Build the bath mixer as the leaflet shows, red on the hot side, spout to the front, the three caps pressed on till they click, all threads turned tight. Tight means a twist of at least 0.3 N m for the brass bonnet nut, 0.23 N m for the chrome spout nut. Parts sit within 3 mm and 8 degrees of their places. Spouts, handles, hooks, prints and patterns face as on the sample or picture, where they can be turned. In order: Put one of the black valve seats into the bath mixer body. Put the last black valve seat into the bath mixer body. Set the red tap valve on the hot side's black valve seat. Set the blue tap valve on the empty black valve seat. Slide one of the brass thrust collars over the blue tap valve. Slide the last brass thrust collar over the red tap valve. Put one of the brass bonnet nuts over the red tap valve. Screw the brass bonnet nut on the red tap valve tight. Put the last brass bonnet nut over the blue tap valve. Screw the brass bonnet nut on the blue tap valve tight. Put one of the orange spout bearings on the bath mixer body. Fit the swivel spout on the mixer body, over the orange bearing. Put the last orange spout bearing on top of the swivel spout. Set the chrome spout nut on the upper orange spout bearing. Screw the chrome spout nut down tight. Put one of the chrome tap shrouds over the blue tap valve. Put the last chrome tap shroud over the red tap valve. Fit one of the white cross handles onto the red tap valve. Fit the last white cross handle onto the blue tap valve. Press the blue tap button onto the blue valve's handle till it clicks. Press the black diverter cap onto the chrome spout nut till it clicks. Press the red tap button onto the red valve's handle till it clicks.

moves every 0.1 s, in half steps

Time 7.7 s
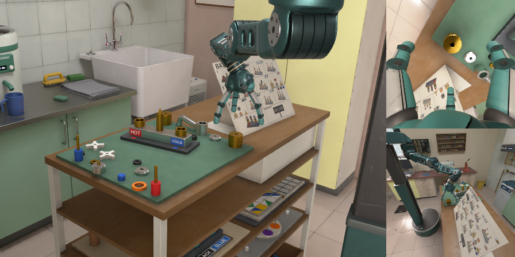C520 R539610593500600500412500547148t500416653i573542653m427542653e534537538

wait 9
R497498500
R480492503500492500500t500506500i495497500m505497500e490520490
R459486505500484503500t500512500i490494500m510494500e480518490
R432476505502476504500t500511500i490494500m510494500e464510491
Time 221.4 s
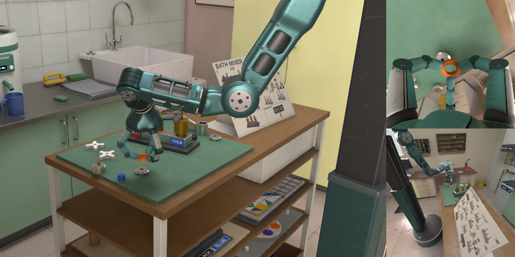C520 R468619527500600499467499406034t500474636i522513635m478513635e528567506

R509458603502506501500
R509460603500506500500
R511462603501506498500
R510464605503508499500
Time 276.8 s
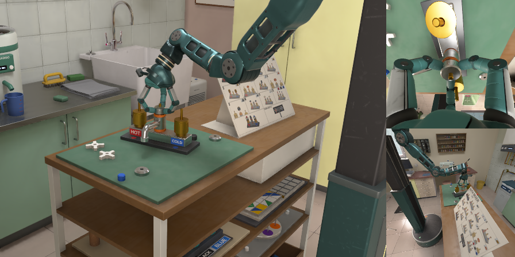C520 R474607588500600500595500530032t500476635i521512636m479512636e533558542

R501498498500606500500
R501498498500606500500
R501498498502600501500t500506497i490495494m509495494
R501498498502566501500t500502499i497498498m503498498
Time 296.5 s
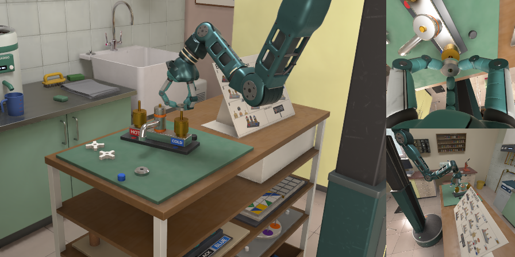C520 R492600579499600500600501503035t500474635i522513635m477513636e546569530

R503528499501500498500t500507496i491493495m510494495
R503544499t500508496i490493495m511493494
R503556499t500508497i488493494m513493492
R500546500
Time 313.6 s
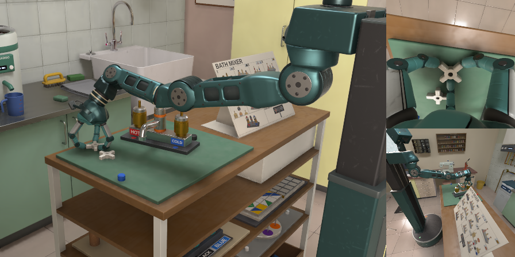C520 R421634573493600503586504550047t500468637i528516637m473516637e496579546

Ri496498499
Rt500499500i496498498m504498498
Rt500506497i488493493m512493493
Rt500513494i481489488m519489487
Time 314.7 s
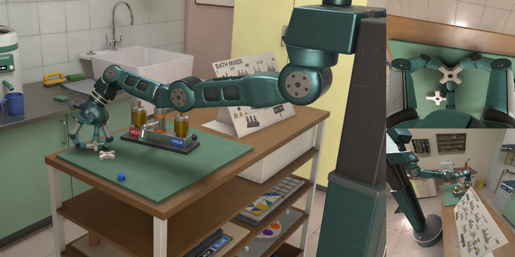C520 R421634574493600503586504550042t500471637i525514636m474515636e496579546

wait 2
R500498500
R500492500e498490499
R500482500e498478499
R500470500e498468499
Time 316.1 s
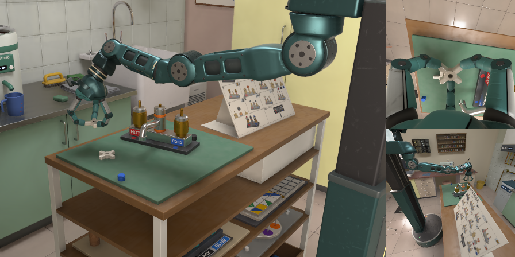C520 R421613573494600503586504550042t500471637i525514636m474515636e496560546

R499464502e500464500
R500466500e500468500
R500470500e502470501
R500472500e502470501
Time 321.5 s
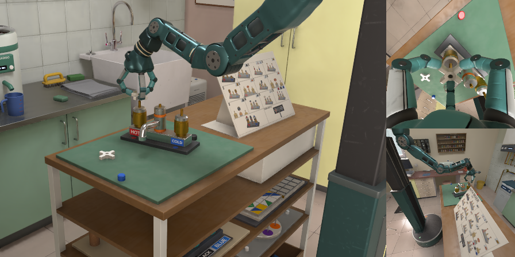C520 R455599600498600506598504478041t500472637i524514636m473515637e521553547

R500522500i475488483m527483478
R500516500i475488483m527483478
R500518500i475488483m527483478
R501520498502500501500i475488483m527483478
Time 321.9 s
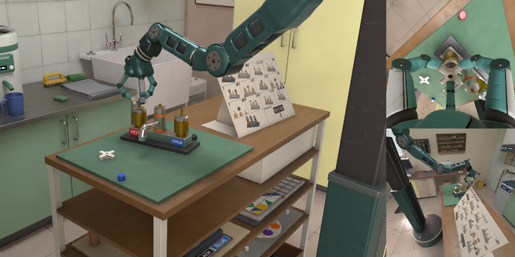C520 R455602600497600507598504478041t500472637i524514636m473515637e521553547

R503526499506500502500i475489483m527483478
R501530498509500503500i475489483m527483478
R501530498512500502500i475489483m527483478
R501528498512500502500i475489483m527483478
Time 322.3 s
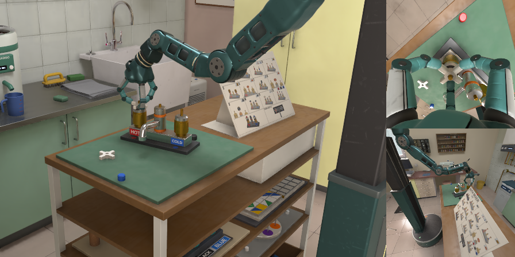C520 R455606600495599514597508479042t500472637i524514636m473515636e523557544

R503524497510500501500i475489483m527483478
R503524497508500501500i475489483m527483479
Ri475489483m527483481
R500524500i475489483m527483482
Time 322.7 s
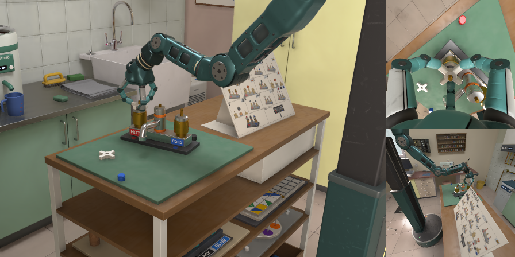C520 R455606600493598518597511479042t500472637i524514636m473516634e524559542

Ri475489483m527483483
Ri475485479
hold
hold
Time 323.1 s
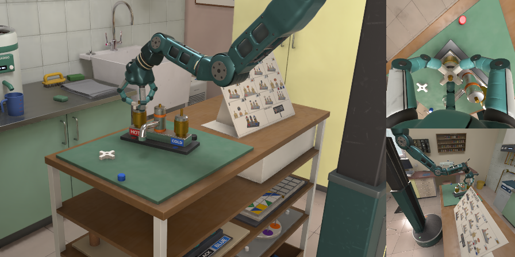C520 R455606600493598518597510479042t500472637i524514636m473516634e524559542

R503526499
R503530499
hold
R503530499
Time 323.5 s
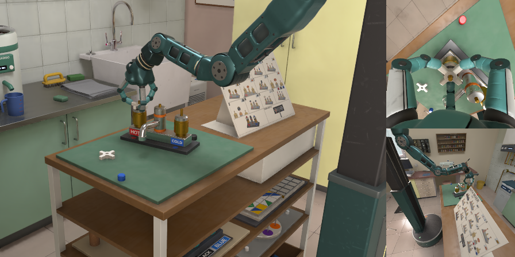C520 R455606600493598518597511479042t500472637i524514636m473516633e524559542

hold
hold
R502520501497500497500t500510495i486492491m515491494
R502508501491500495500t500499500i499500500m501499501
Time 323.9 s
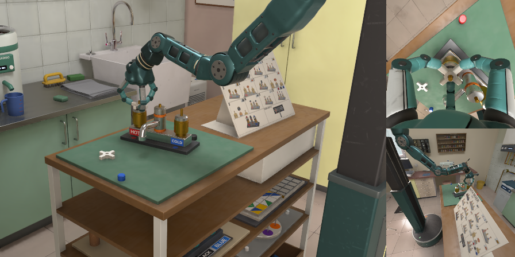C520 R455606600494599515597509479042t500472637i524514636m473516634e524558542

R500502500491500495500i501500500m500500502
R500496500494500498500t500498500i501501500m499500503
R503484499492500497500t500498500i502501500m499501504
R503472499491500497500t500497500i502501500m498501505
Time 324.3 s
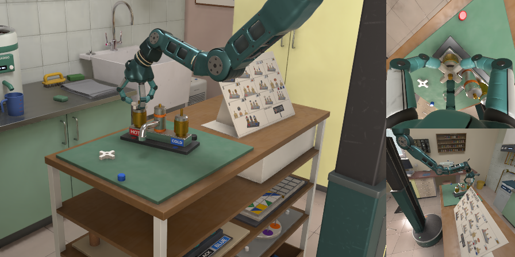C520 R455604600497600509597505478046t500469637i526515637m472516637e522556545

R498462495492498497500t500496502i503502501m498501506
R493460485496496499500t500497503i504502503m498501503
R481468456498488499500m500500499
R471482424497480497500
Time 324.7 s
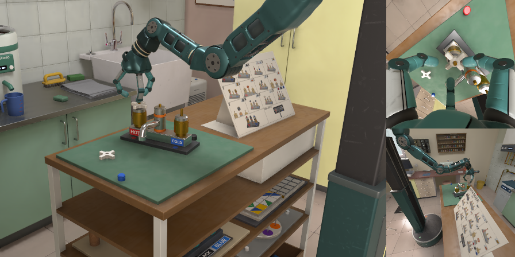C520 R453597594497600506599503484052t500466640i530517639m470517640e520554545

R463506405497476497500
R462526402497474497500
R465544405495474496500
R467554412494476498500
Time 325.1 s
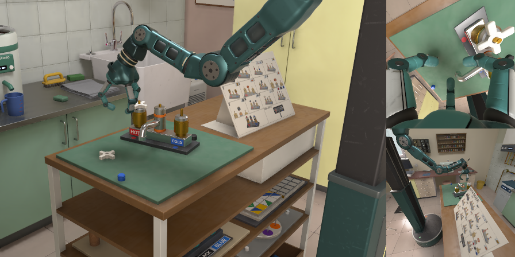C520 R445603573500600503600500502052t500466640i530517639m470517639e517557537

R468562419496478499500
R471570424496480499500
R475576437496484499500
R480578449497488501500
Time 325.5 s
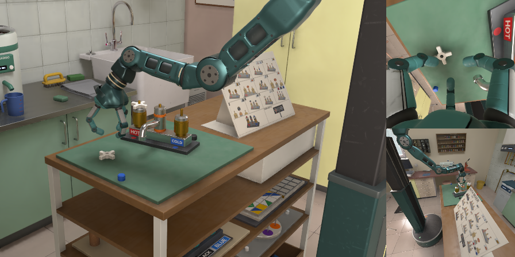C520 R440618559501600500599499516052t500466640i530517639m470517639e515559530

R487564470497492501500
R496544486
R499520497
hold
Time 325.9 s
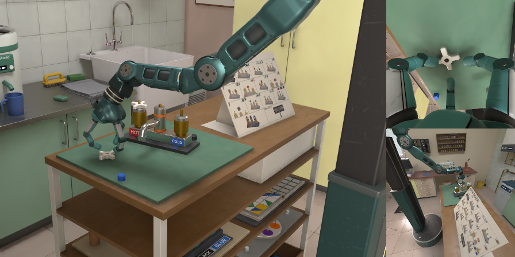C520 R439627555500600499598500518052t500466640i530517639m470517639e514558529

R500500500
hold
hold
hold
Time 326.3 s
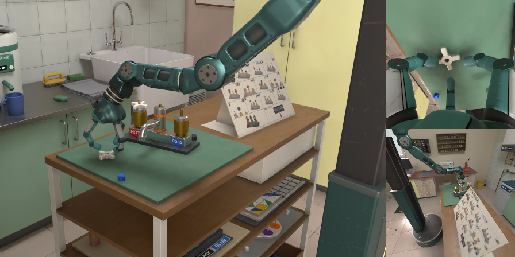C520 R438626555500600499598500518052t500466640i530517639m470517639e514558529

R501512503502500501500
R501524504
R501532503
R499528502t500501499i499500499m500500499
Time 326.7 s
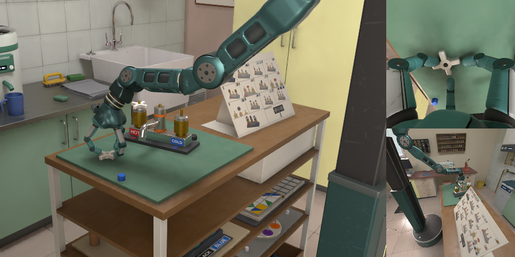C520 R439631556500600500598500518052t500466640i530517639m470517639e513557530

R500522500500498500500
R498514499t500500499
hold
R500502500
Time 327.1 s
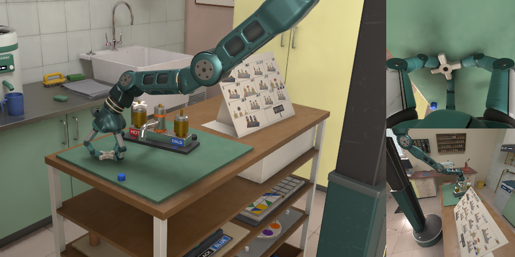C520 R438634556500600500598500519051t500466638i529517639m470517638e512555530

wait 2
Rt500505498i496498498m505497498
hold
Ri496498498
Rt500497501i499499499m501500499
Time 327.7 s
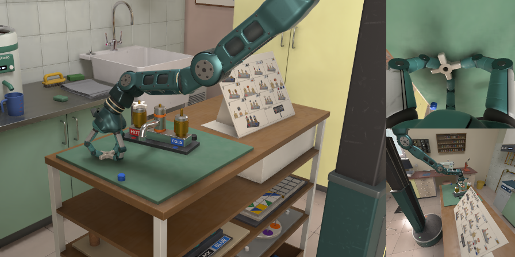C520 R439634556500600500598500519044t500470637i527515637m474515637e512555530

R500500500t500503499i491495495m509495495
Rt500511495i484491490m516491490
Rt500516492i479488486m521488486
Ri481489487
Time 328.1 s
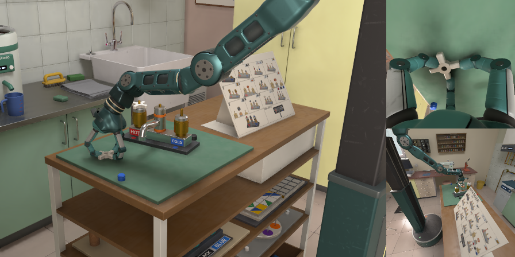C520 R439634556500600500598500519041t500469638i524514635m476514635e512555531

hold
Rt500517491
hold
R500498500
R500486500
R502466501
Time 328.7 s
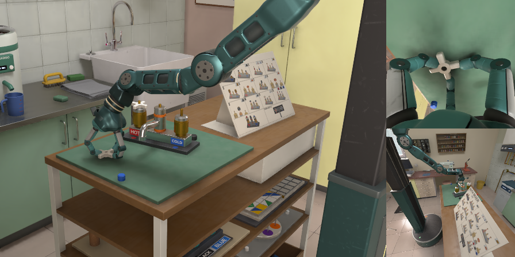C520 R438632556500600500598500519041t500469638i524514635m476514635e512556530

R511442504
R528420512
R547410518500498500500
R563412526501496498500
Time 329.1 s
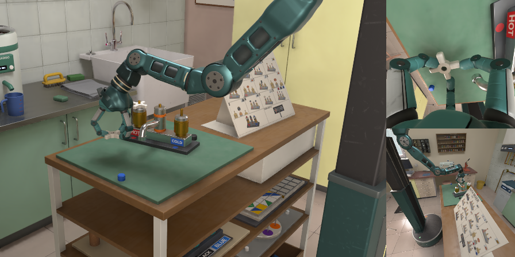C520 R445616559499600501598501520041t500469638i524514635m476514635e519562529

R576424532501494498500i482488488m519488488
R583436537499494497500
R590444539498492499500
R594450541499492497500i482488488m519488487
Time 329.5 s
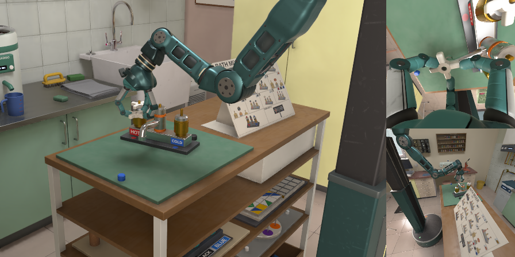C520 R463602566499600501597501525041t500469638i524514635m476514636e528567531

R598458542499492497500
R600464543499494497500i482488488m519488487
R599472545500494500500i482488488m519488487
R595476543500492500500i482488488m519488487
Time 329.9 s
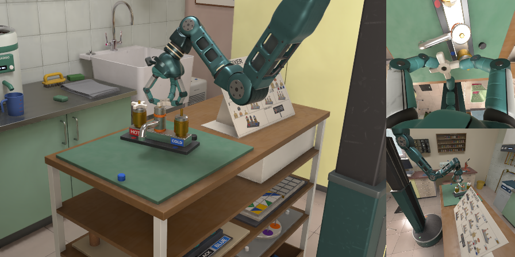C520 R484595575499600501596501529041t500469638i524514636m476514636e537569535

R583482537499492497500i482488488m518488487
R559488526t500517490i482488488m518487487
R533494515i482488488m518487487
R513498506i482488488m518487487
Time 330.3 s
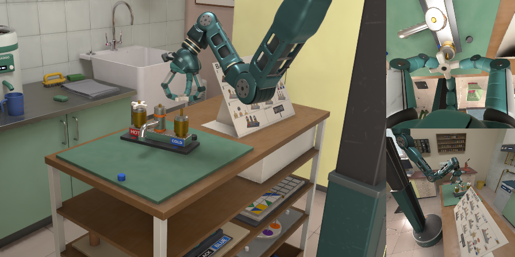C520 R495593580500600500595500532041t500469638i524514636m476514636e542570538

Ri482488488m518487487
Ri482488488m518487487
Ri482488488m518487487
Ri482488488m518487487
Ri482487488m518487487
Ri482487488m518487487
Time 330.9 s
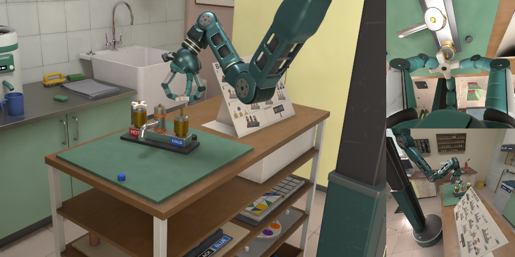C520 R495593580500600500595500532041t500469638i524514636m476514636e542570538

Ri482487488m518487487
R502508501500498500500t500521487i478485483m522485482
R504526501500496500500t500522486i477484482m523484481
R506536500499496502500i477484482m523484481
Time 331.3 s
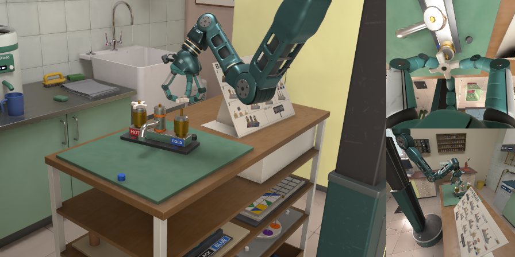C520 R495595580500600500594500533041t500469638i524514636m476514636e543570538

R504534499i477484482m523484481
R501526498i477484482m523484481
R498520499i477484482m523484481
R500518500i477484482m523483481
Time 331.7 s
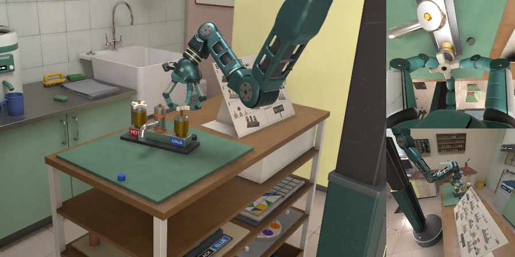C520 R495601580499600500594501534041t500469638i524514636m476514636e545572536

R500520500i477484482m523483481
R500528500499500496500i477484482m523483481
R500534500501500492500i477484482m523483482
R500540500501500490500t500521489i475486480m525486480
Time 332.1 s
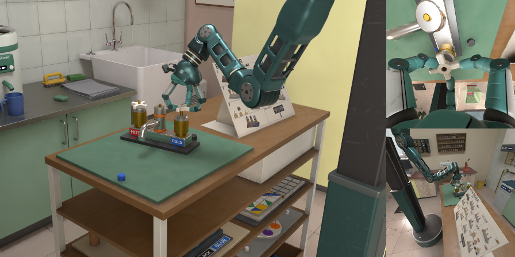C520 R495602580500600502594500534041t500468636i524514635m476514635e544571536

R501546498502500488500
R498540499502500488500t500519493i476486481m524486481
R501536498500500487500
R503534499t500518496i476486482m523487484
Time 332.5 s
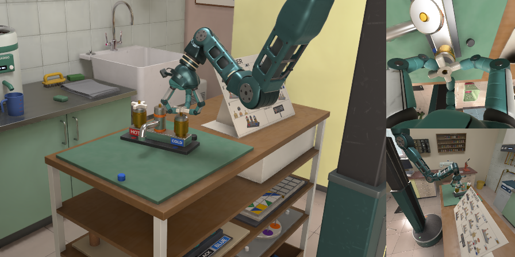C520 R495605580504600504594495534039t500470632i523514634m477513633e544572535

hold
hold
hold
hold
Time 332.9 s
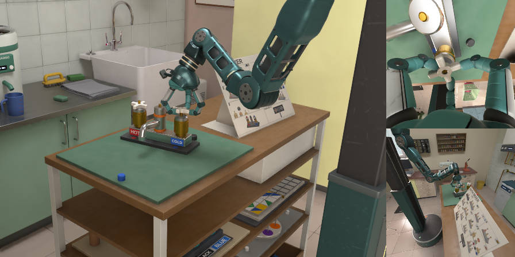C520 R495606580505600504594494534039t500470632i523513634m478513632e544572535

R502514501495502502500t500510499i486492493m513493494
R502502501492502510500t500500499i499500500m501499500
R502498501493500508500t500500501i501500500m501500500
R502494501m500500499
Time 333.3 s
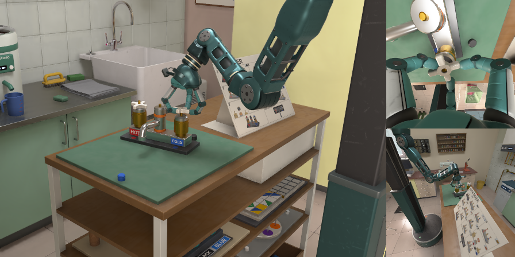C520 R495605580499600500594501534042t500467633i524514635m476514633e545572535

R502478501t500500503i501501500m499500500
R501464498t500502502i499499500m500500502
R499470497500496500500t500507499i492495497m506496499
R494486498500492500500t500511496i487492493m512493495
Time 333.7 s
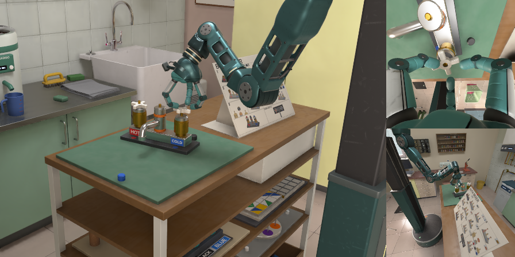C520 R495600580500600500594501535039t500470635i523513635m477513634e544571536

R494496500500488500500t500512495i485491492m514492493
R494498500500488500500t500501503i502501504m499501504
Rt500503504i502501507m498501506
Rt500500504i502501506m499501506
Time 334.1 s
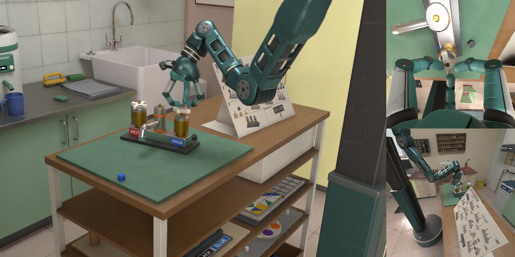C520 R494599580500600500591500542023t500478636i516509635m484509635e543570537

Rt500504501
Rt500502499i498499499m502499499
R500500500500498500500t500507497i492495495m508496495
R496500499500490500500t500501499i499499499m502499499
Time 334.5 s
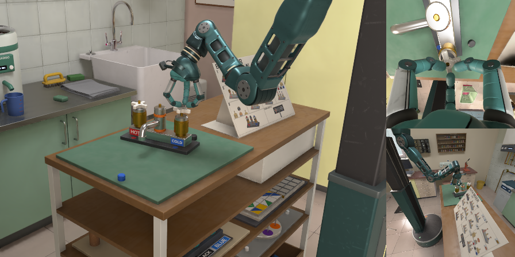C520 R494599580500600500591500542015t500482635i513507635m487508635e543570538

R491500497500482500500t500504498i495497497m506497497
R489500496501480498500t500499502i504502503m497502503
R492502497501482498500
R496508499500488500500
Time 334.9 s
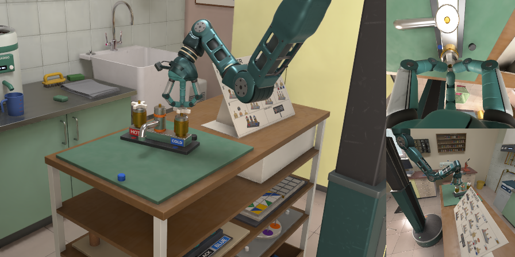C520 R493599579500600500585500553013t500484636i513507635m488507636e541569539

R499514497
R501518498
R500520500
R502524501
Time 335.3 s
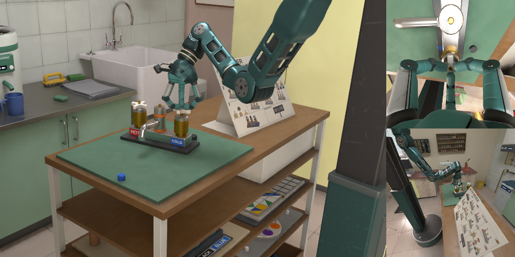C520 R492601579499600500583500556015t500484635i514508636m487508635e541569539

R502528501t500499502m499501501
R502534501t500498503m498501502
R502540501
R502546501t500497504i502501503
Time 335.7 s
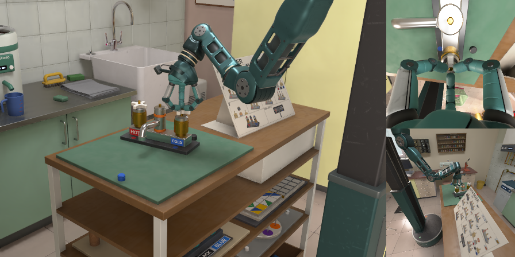C520 R492603579499600501583501555013t500485634i513507633m487508634e542569538

R500546500t500497505i503502505m497502504
Rm497502505
R503532499t500496506i504502506m496502506
hold
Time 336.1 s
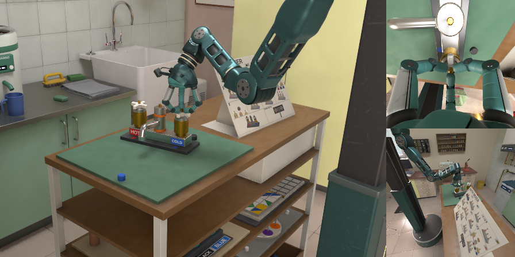C520 R492604579499600501583501555013t500485634i512507634m487507634e542570538

Rt500495507i505503507m495503507
R503530499
R503518499i506504507m494503507
R503502499t500494507m494503507
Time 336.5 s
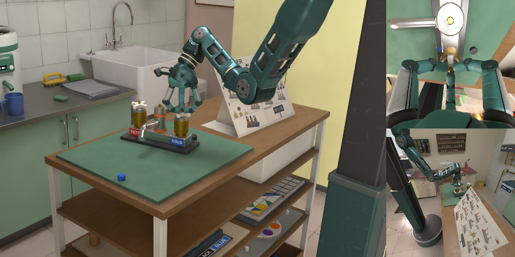C520 R492604579499600501583500555012t500485636i512507636m487507635e542570538

R500488500i507504506m494504506
R499476497
R491472484500502500500t500497502i503502501m498501501
R481476468500506500500t500502497i497499497m503499497
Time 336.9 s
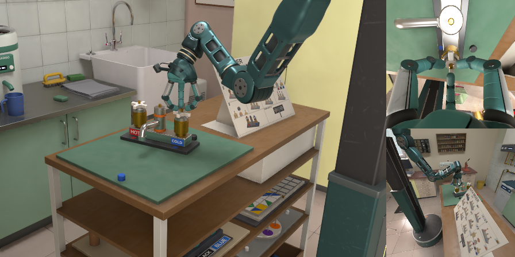C520 R491600578500600500584500555026t500479642i519511641m482511641e541569538

R464496443500512500500t500498495i501500496m499501496
R450516424500516500500t500497495i502501496m497502496
R443530413500518500500
R442536410500518500500
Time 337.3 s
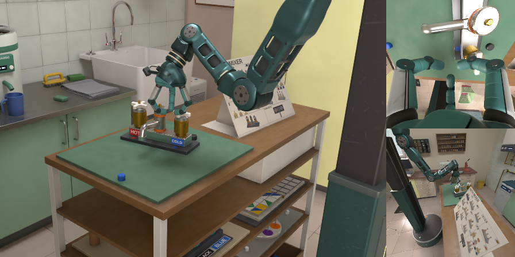C520 R482602564500600500589500546029t500477636i519511637m480511637e540572529

R442540410500518500500t500499500
R443542413499518502500
R444546415499518502500
R445546413499518502500
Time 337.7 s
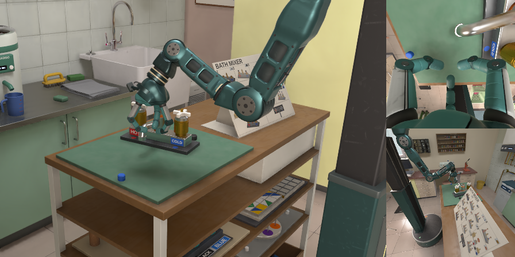C520 R470610545501600500594499534030t500477636i520512636m479512636e539575519

R445548413499518502500
R444548415501518503500
R448548419501516503500
R451544426500514500500
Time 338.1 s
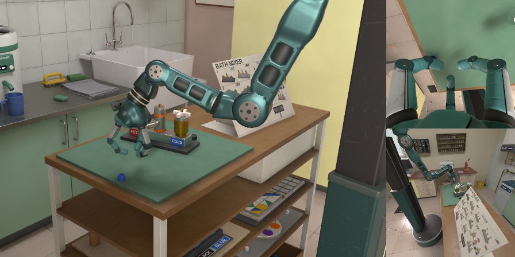C520 R459621527500600500598500521030t500476636i520512636m479512636e538576511

R463534443499512502500
R474522464499508502500
R489510482
R496502494
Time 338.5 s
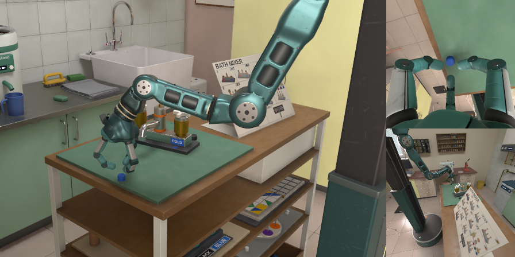C520 R453626518500600500599500515030t500476636i520512636m479512636e535575508

hold
hold
hold
R501512503
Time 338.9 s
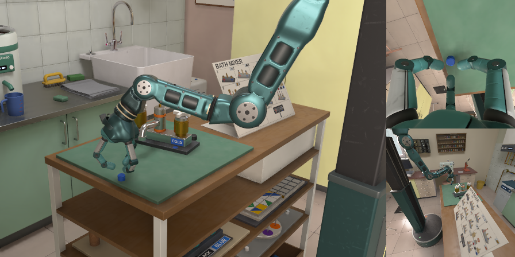C520 R453626518500600500599500515030t500476636i520512636m479512636e535575508

R501524503500502500500
R501528503
R500526500t500502500i498499500m502499500
R500520500t500503499i497498498m503498498
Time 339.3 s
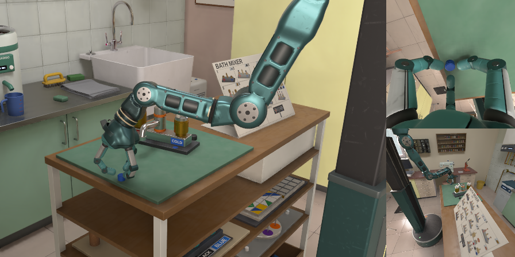C520 R453631519500600500599500515030t500477636i520511636m480512636e535575508

R500514500t500502500i499499500m502499500
R500508500t500503499i496498498m504498498
Rt500499501i501500501m499500501
R500500500t500499501m499500501
